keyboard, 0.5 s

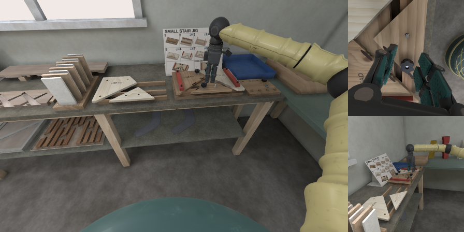R 199 387 694, 1 100 0, -18 1 -98, 43. Base. Head -2 45. Camera 495, 0 71 71, 100 0 0

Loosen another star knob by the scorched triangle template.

> a25 f6 s4 e8
